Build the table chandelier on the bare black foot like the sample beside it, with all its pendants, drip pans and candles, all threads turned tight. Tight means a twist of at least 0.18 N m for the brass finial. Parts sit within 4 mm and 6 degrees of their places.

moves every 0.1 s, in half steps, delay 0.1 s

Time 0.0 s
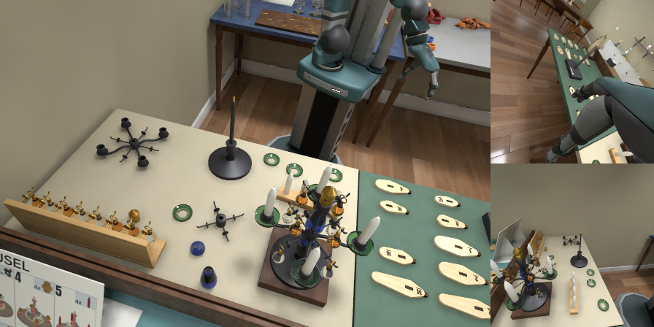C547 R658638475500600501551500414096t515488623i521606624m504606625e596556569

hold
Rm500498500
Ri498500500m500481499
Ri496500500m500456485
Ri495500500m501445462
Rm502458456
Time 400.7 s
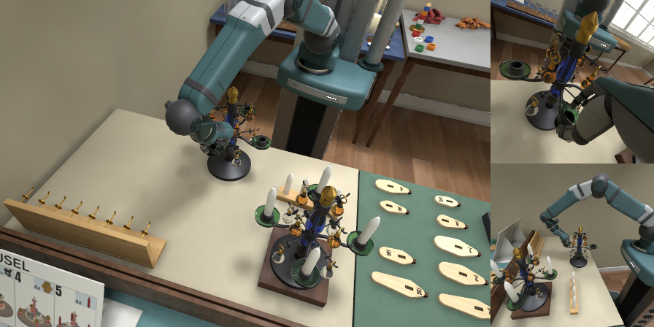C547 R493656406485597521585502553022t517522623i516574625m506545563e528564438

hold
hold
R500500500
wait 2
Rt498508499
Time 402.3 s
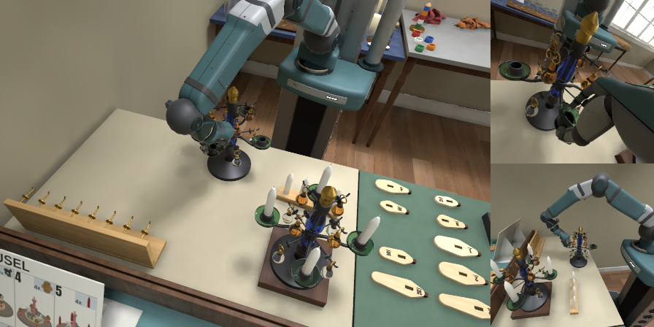C547 R494656406485597521585502553028t516518624i516577625m506545563e528564438

Rt500487501m500500506
Ri499508500m500500506
Rm500500506
Rm500499505
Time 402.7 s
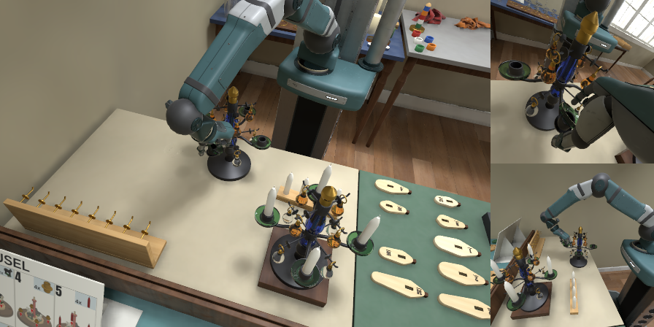C547 R494656406485597521585502553046t516505625i515588626m506545571e528564438

Rm500499504
hold
hold
R498500496499502502500
R496500495499504506500
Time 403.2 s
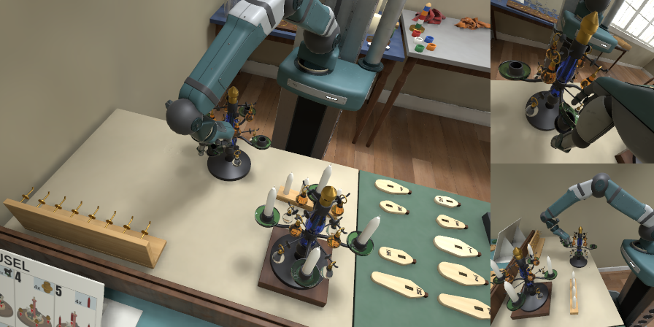C547 R494656406485597521585502553046t516505625i515588626m506544574e528564438

R499500497498506508500
R503498499497508510500
R503498499497508510500
R500498500497508510500
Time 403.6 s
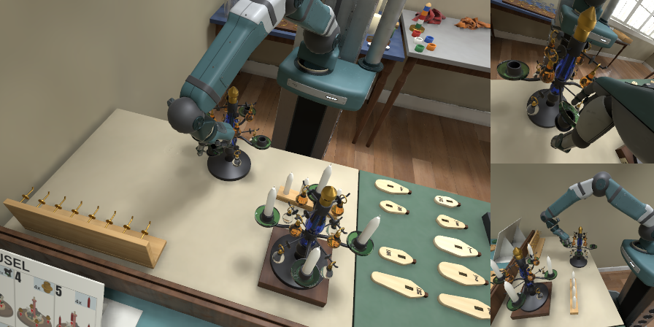C547 R493656406480596520587508549046t516505625i515588626m506544574e530561439

R502498501497508510500
R502498501497508510500
R502498501497508510500
R500498500497510510500
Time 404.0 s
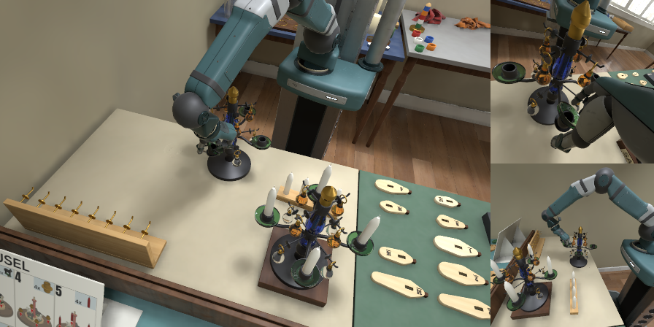C547 R494656406474595519589515544046t516505625i515588626m506544574e531558441

R500498500497510510500
R502498501497508510500
R503498499495508509500
R502498501495508509500
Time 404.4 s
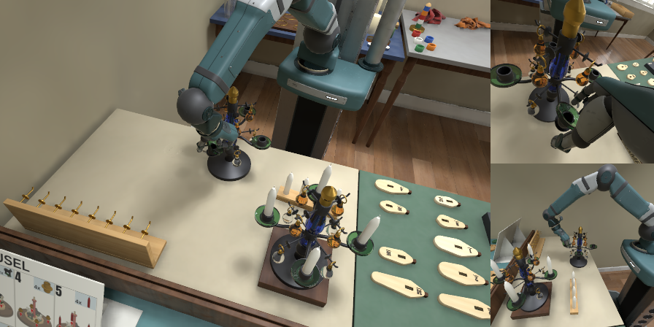C547 R494655406469593519590523537046t516505625i515588626m506544574e533556442

R502498501497510510500
R500498500497510510500
R500498500495510509500
R502498501495508509500
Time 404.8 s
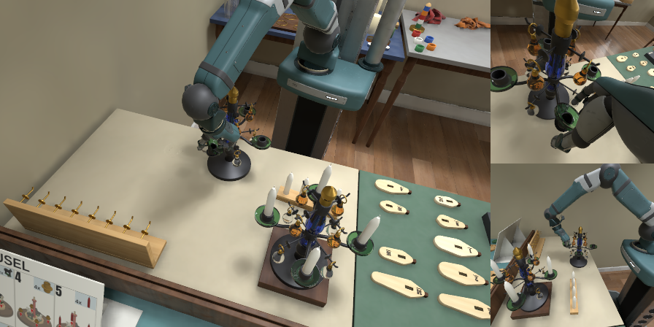C547 R494655405464591518591530530046t516505625i515588626m506544574e534553444

R502498501495508509500
R500498500495510509500
R500498500495510509500
R502500501495510509500
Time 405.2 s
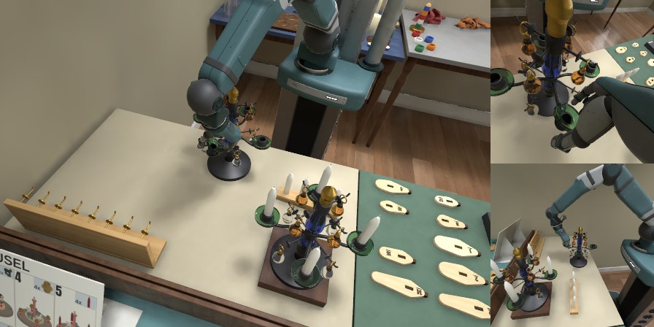C547 R494655405459589518590537523046t516505625i515588626m506544574e536550446

R502498501496510507500
R500498500496510507500
R500498500495510509500
R502498501493510508500
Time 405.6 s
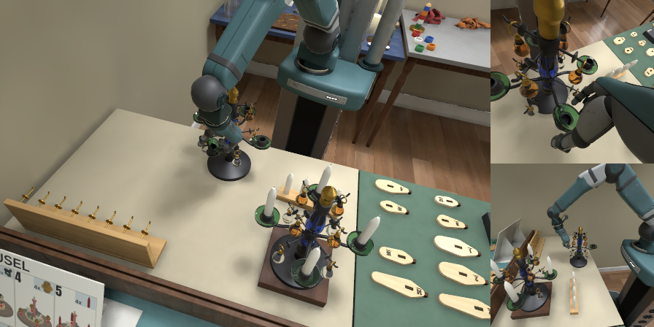C547 R494654405455588518589542515046t516505625i515588626m506544574e537548447

R502498501493510508500
R500498500496510507500
R500498500496510507500
R500498500494510506500
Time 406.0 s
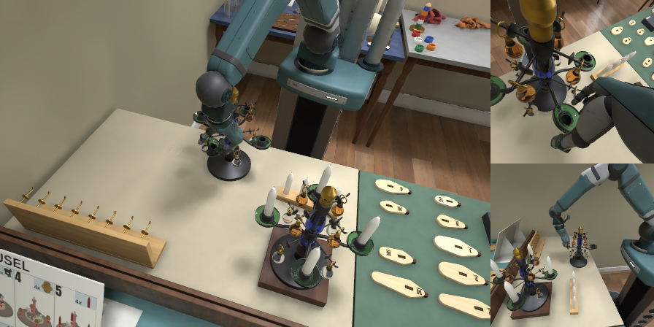C547 R494654405452586518588548507046t516505625i515588626m506544574e539546449

R502498501493510508500
R502500501493510508500
R500500500494510506500
R500500500494510506500
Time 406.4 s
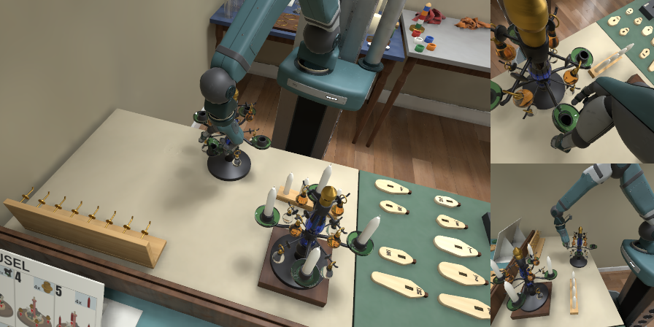C547 R494654405449584518585552498046t516505625i515588626m506544574e540544451

R500500500494510506500
R502500501494510506500
R500500500494510506500
R501500498494510506500
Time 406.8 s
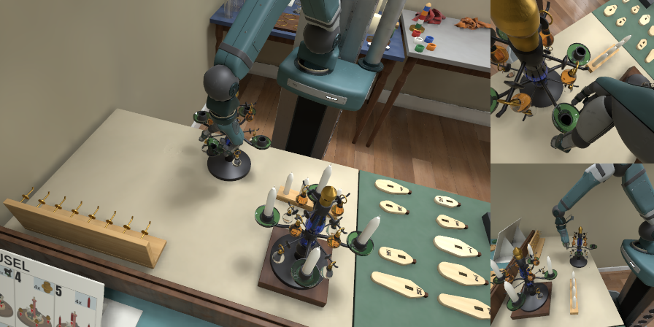C547 R494654405446582519582556490046t516505625i515588626m506544574e541542452

R500500500494510506500
R500500500494510506500
R500500500495508504500
R500500500496504502500
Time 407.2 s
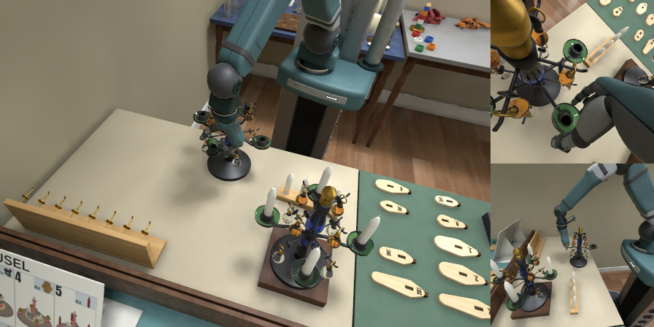C547 R494654405445581519579558481046t516505625i515588626m506544574e542541454

hold
hold
R502498501
R503498502
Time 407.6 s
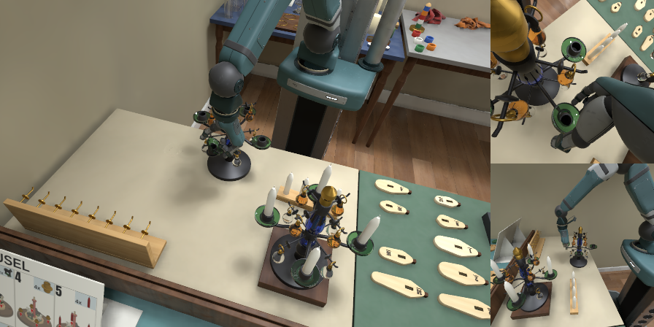C547 R494654405444581519578559480046t516505625i515588626m506544574e543541454

hold
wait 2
Rt499504500i500496500
hold
hold
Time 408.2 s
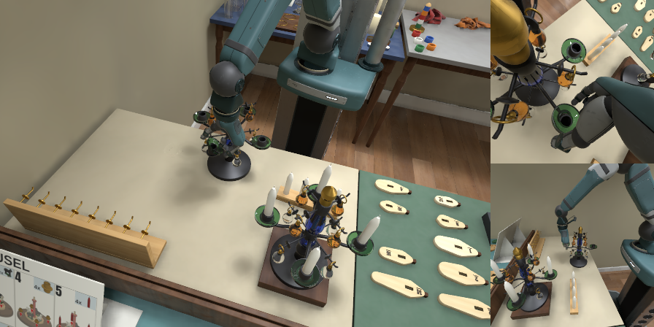C547 R495653406444581519578559480043t515507625i515586626m506544574e543541454

Rt500503500i500496500
Rt500503500i500496500
Ri500496500
Rt500503500i500496500
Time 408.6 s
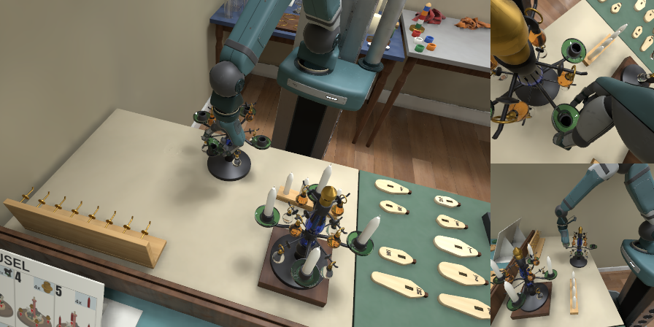C547 R495653406444581519578559480037t515511625i515581626m506544574e543541454

Rt500503500i500495500
Rt500499500i500500499
Rt501504499i501495499
Rt501510499i501490499m500500497
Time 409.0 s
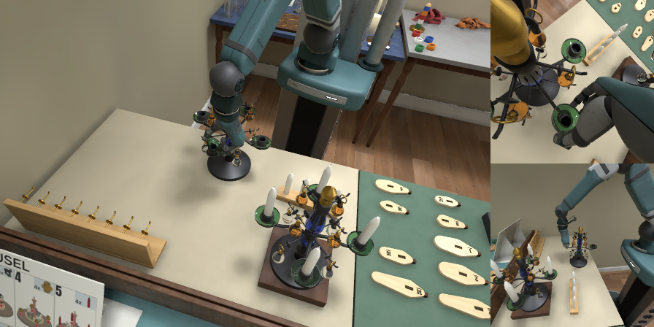C547 R495653406444581519578559480036t515511625i515580625m506544574e543541454

Rt501515499i501486499
Rm500500497
Rt500516498i501484498m500500497
Rm500500497
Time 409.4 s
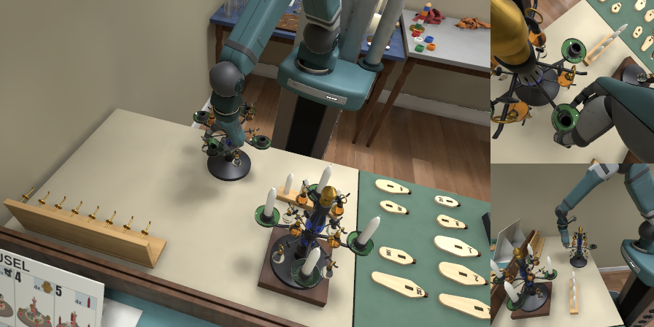C547 R495653406444581519578559480033t515513625i515579625m506544570e543541454

Rm500500497
Rt501515498m500500497
R500498500
R501492498500498500500m500500497
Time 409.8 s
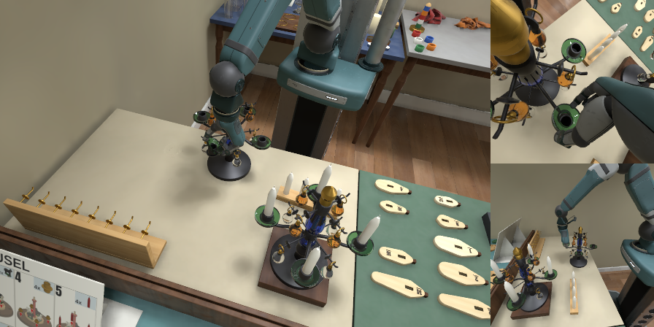C547 R495653406444581519578559480033t515513624i515579625m506544567e543541454

R500490500504494498500
R500492500508490493500m500500497
R497496501510486490500
R496496500511482488500
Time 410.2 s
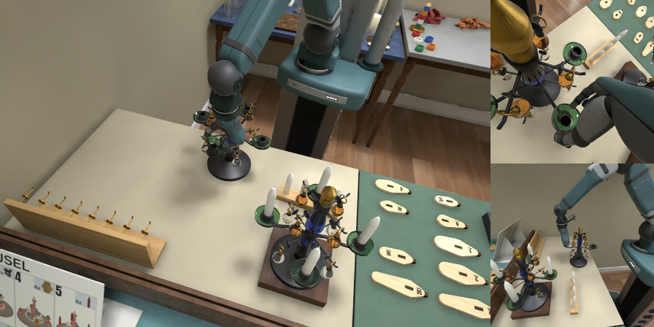C547 R495652405446582519582556488033t515513624i515579625m506544563e542542453

R497496501511482488500
R497496501511482488500
R497496498512482486500
R497496498512482486500
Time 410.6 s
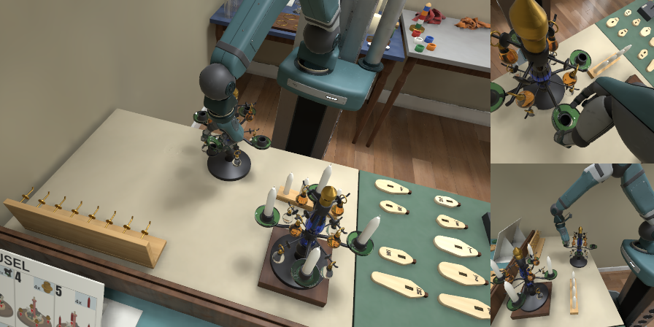C547 R494651406451585519587549504033t515513624i515579625m506544563e540545450

R496496500511484485500
R496496500511484485500
R496496500511484485500
R497496498509482484500
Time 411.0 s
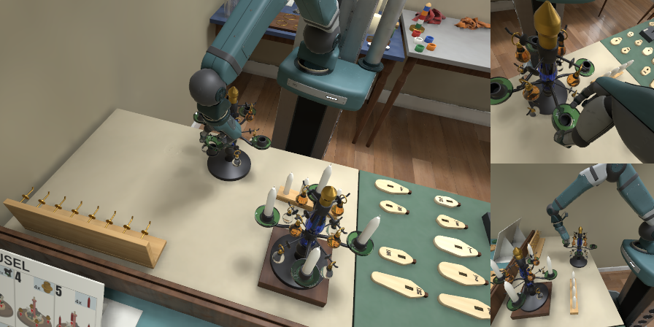C547 R493650406458589520591538519033t515513624i515579625m506544563e536549447

R497496498509482484500
R497496498510484483500
R496498500510484483500
R496496500508484482500
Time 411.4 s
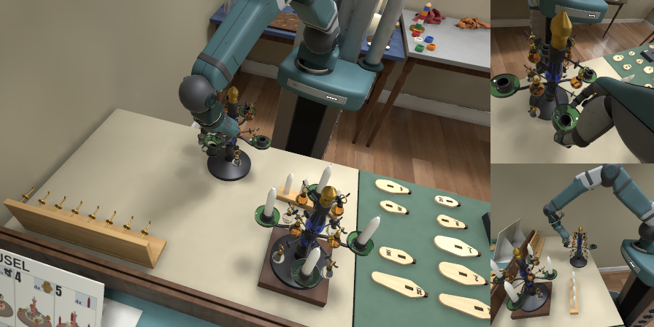C547 R493650405467592522591525532033t515513624i515579625m506544563e533554444

R498496499507484483500
R498498499507486483500
R498500499508486482500
R497500498508486482500t499515498m500501500
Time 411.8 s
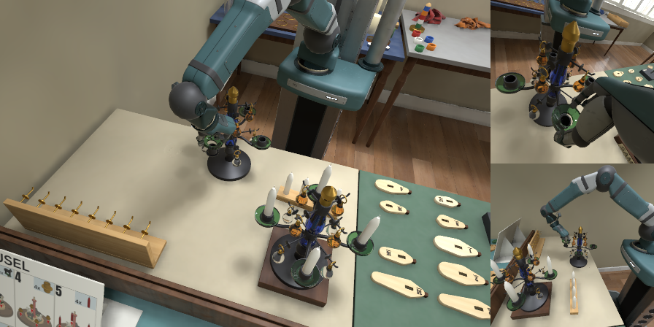C547 R492649406477594524590511543033t515513624i515579625m506544563e530559441

R498500499505488484500
R500500500503492490500
R500500500503496495500
hold
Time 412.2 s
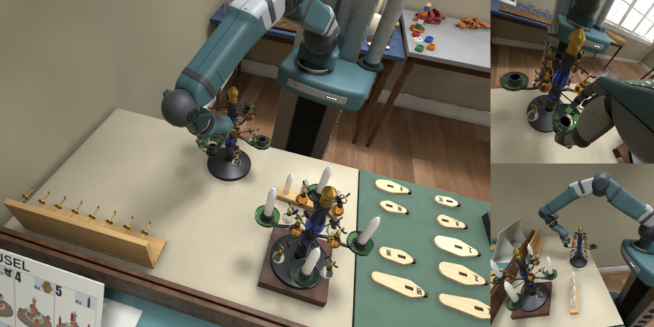C547 R492649406484595525587502549034t514513624i515579625m506545563e528563439

hold
R500498500500500500500
Rt502515498
R500500500
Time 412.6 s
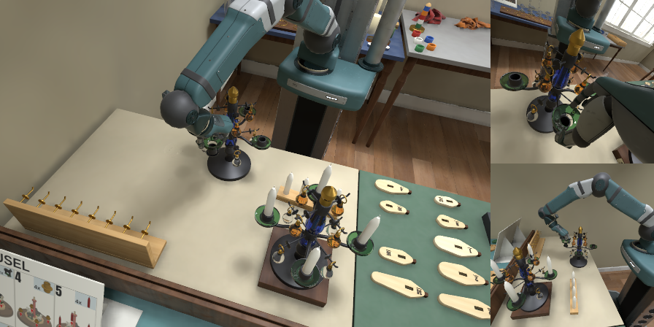C547 R492649405484595525587502549034t514513624i515579625m506545563e528563439

R500504500
R500506500
R500506500
R500506500
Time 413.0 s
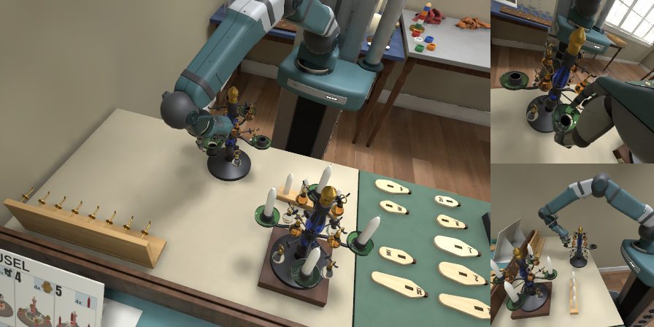C547 R492650405484595525587502549034t514513624i515579625m506545563e528564439

hold
hold
hold
R502504501
R502508501
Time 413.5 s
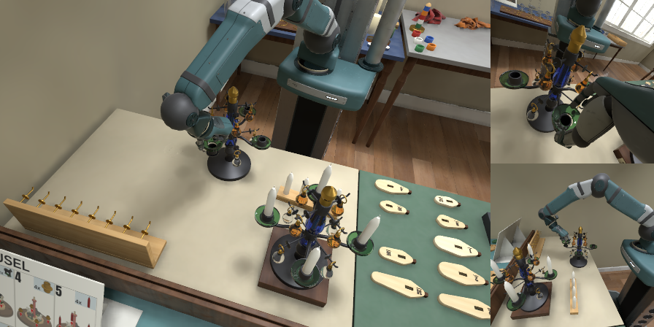C547 R492651405484595525587502549034t514513624i515579625m506545563e528564438

R500512500
R500514500
R500516500
R500516500
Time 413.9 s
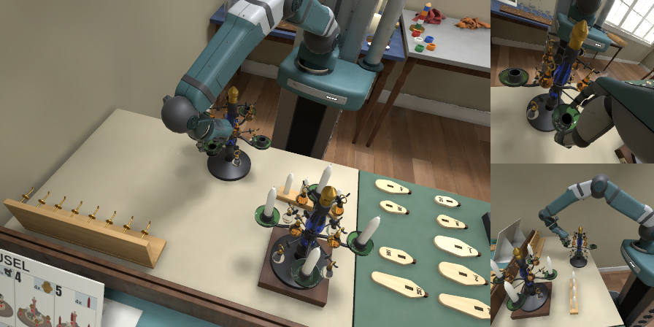C547 R492654405484595525587502549034t514513624i515579625m506545563e528565438

R500516500
R500512500
R500506500
hold
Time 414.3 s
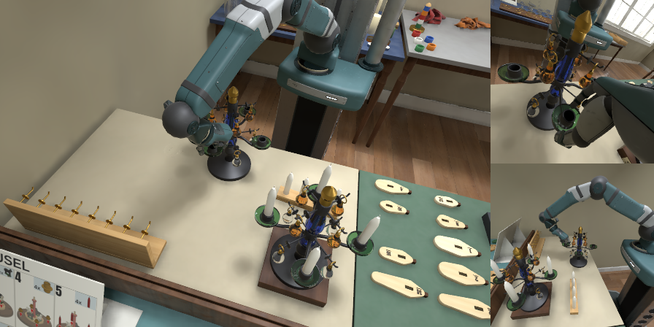C547 R492656405484595525587502549034t514513624i515579625m506545563e527566437

hold
Rt501511499i502488499
Rt500504500i500496500
Rt500499500i500501500
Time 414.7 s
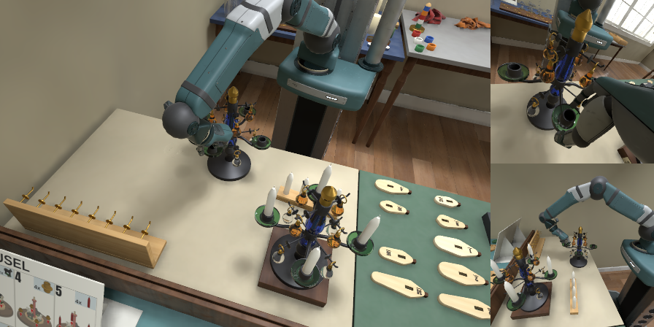C547 R492656405484595525587502549035t514512624i515579626m506545563e527566437

Rt500497500i500503500
Rt500495500i500505500
Rt500491500i500509500m500499505
Rt501495500i500507500m500498507
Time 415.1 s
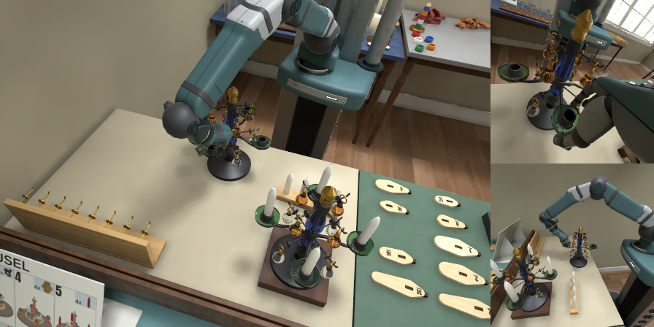C547 R492656405484595525587502549042t514507624i515585626m506544564e527566437

Rm500498508
Rm500500506
Rm500501504
hold
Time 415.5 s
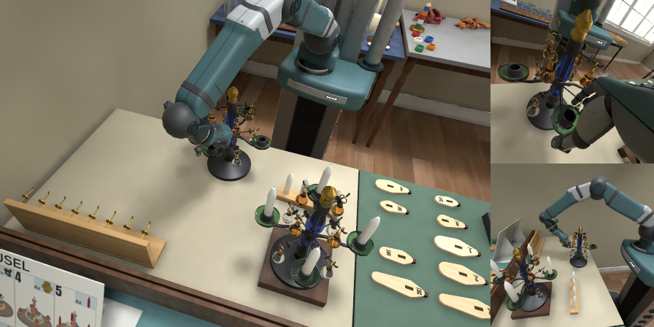C547 R492656405484595525587502549046t515505624i515589626m506543573e527566437

Ri500499500
Rm500500501
R500496500t500506500i500496500
R506472494500498500500t500512500i500490500
R516446484500494500500i500490500
R541440468502490501500t500511500i500489500
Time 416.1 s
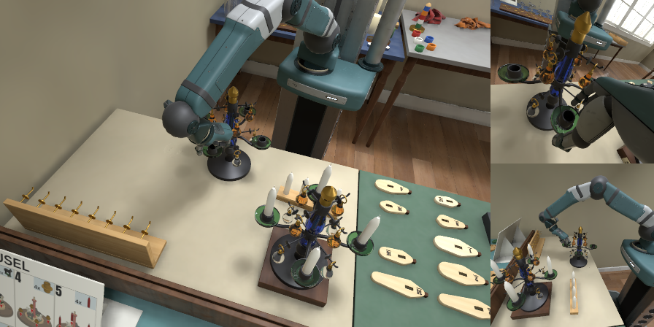C547 R493653405484595525587502550035t515512624i515582626m506544574e529564438

R565448455505488503500t500501500i500499500
R584460447509486505500t500503499i501495499m500500499
R590468448510486506500t500502500i500495500m499500500
R591474451509486505500t500503500i500495500m500500501
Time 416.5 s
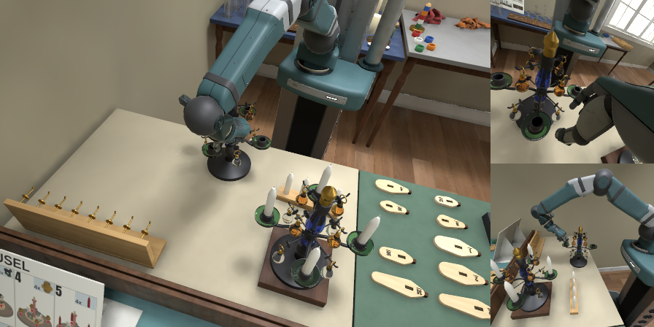C547 R510642393478593528581502558025t515519624i515574625m506544574e540561433

R590474452509484505500t500504500m500500501
R591472453506484506500t500505500i500495499m501500500
R592472456506484506500t500502500i500499500
R593470459503484506500t500503499i500495499m500500499
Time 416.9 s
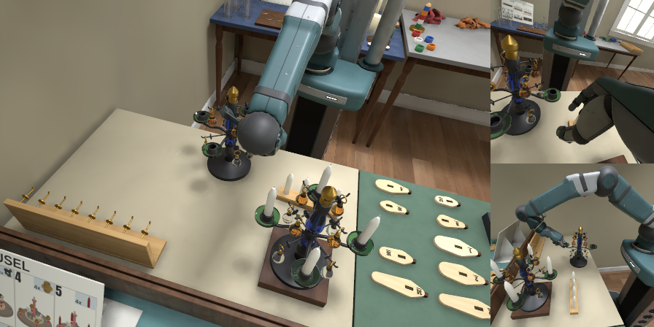C547 R527636384471591529575502566019t515523624i515570625m507543574e552562427

R593472463500482504500t500499500i500502500m499500500
R595470476495480504500
R593472491490478501500
R576480516483476497500
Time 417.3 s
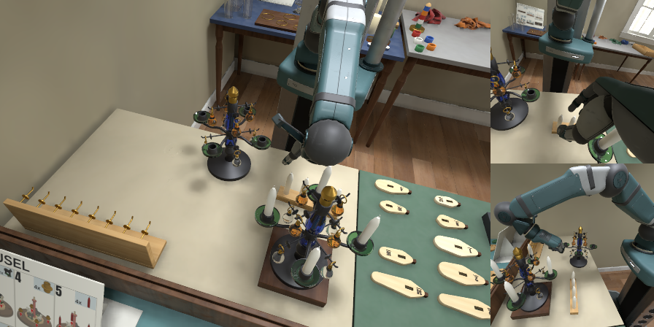C547 R547630377464590524565506576019t515523624i515571625m506543574e565558427

R556494539477474492500
R550520550481472489500
R555546545488470489500
R561568526498472492500
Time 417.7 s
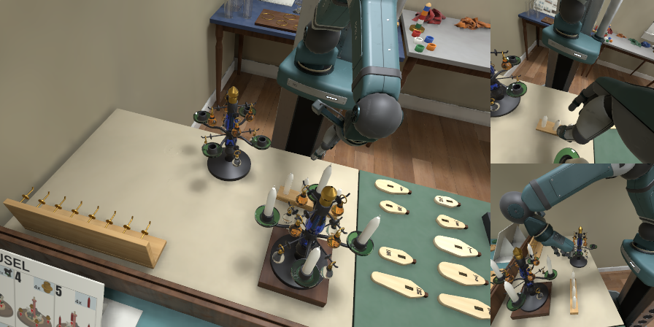C547 R561632384466594504549514586020t515522624i515571625m506543574e572545438

R563576511506474494500
R564582502509478496500
R563582495512480500500
R562580489512482500500
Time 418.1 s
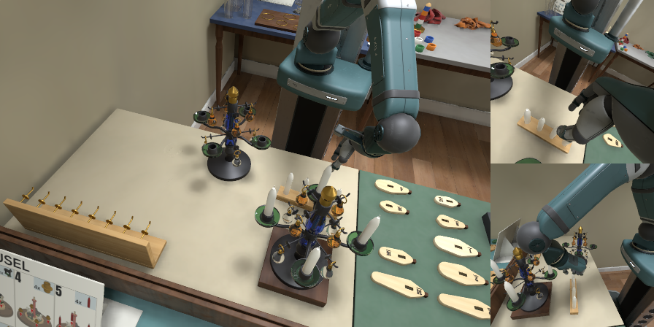C547 R577650386468595503532508595020t515522624i515571625m506543574e580552432

R557576489513484501500
R545562489511488502500
R532544493506492501500
R514522496503496499500
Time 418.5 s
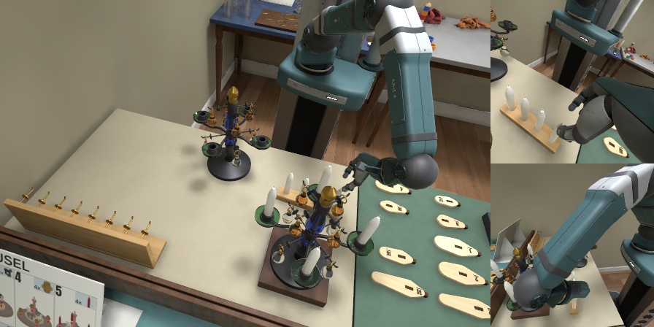C547 R587662384467594507523501597020t515522624i515571625m506543574e587564423

hold
R498500499
hold
R498502499
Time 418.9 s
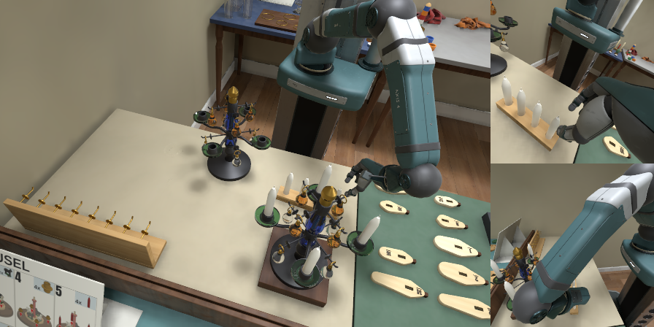C547 R588664384467594507522500598020t515522624i515571625m506543574e588565423

R494516499500502500500
R487532499500504500500
R484542500500504500500
R483542502500504500500
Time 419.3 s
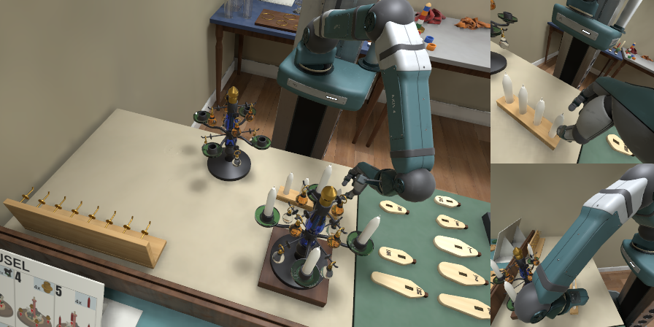C547 R586670384467594508524500597020t515522624i515571625m506543574e587568421

R486534504
R492522502500502500500
R497510501
hold
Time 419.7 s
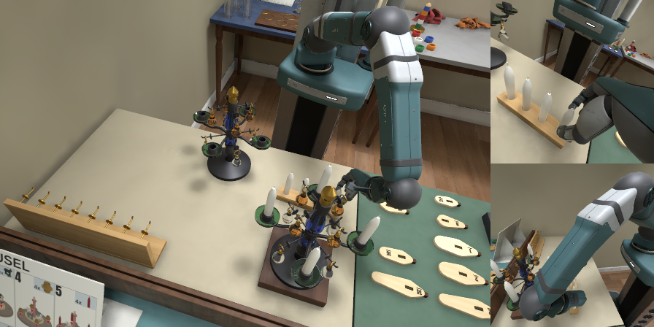C547 R584675384467594509526500597020t515522624i515571625m506543574e586571419

hold
Rt500505500i500496500
hold
hold
Rt500504500i500496500
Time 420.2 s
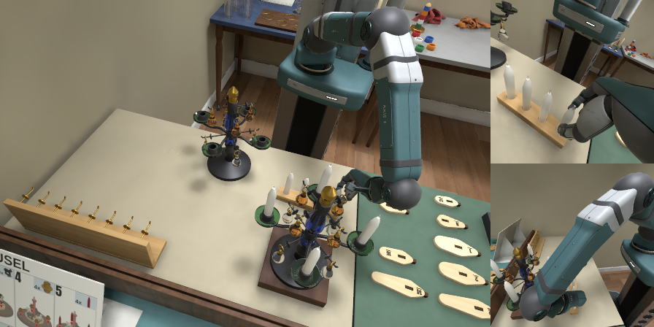C547 R584675384467594509526500597014t515527624i516568625m506543574e586571419

Rt500503500i500496500
Rt500503500i500496500
Rt500504500i500496500
Ri500496500
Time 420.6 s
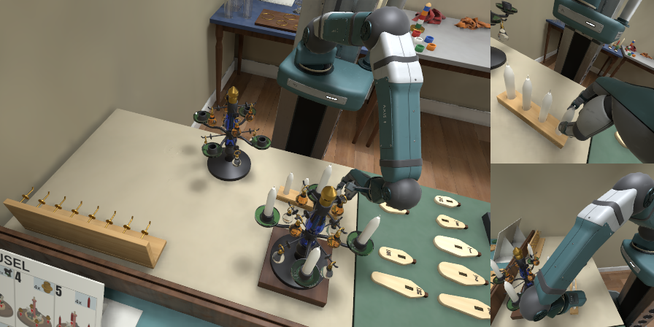C547 R584675384467594509526500597007t516531624i516563625m506543574e586571419

Rt500503500i500496500
hold
Rt500503499i500497499
Rt500507498i501493498m500500497
Rt500510497i501490497
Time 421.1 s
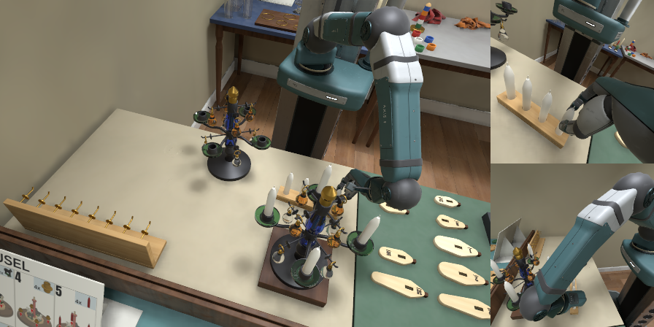C547 R584675384467594509526500597005t516532624i516562625m506543574e586571419

Ri501491497m501500497
Rt501510497i501490497m501500497
Rm500500497
Rm500500497
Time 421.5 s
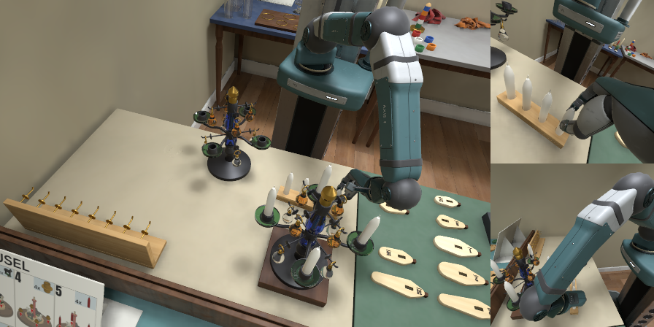C547 R584675384467594509526500597004t515533624i515561625m507544570e586571419

R500498500m500500497
R500484500
R499468502m500500497
R500456507502500501500
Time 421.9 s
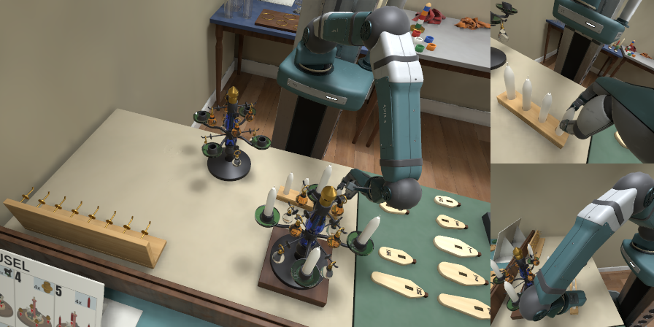C547 R584673384467594509526500597004t515533624i515561625m507544567e586569420

R502450517503500502500m500500497
R505440540508498502500
R505430560511498504500
R494426575511500504500m500501499
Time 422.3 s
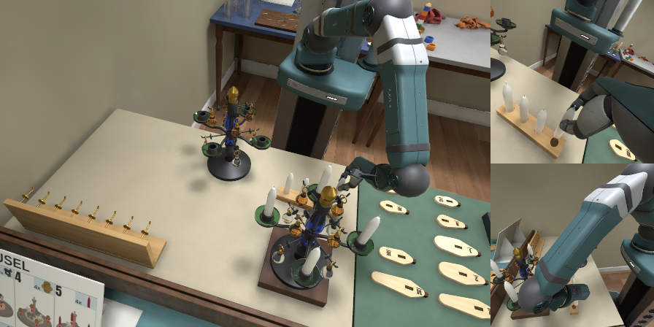C547 R585662390466593512525497597004t516533624i515561625m507544564e586560426

R479428580510504503500
R460434581508508502500
R447438580505510499500
R435444580502514497500
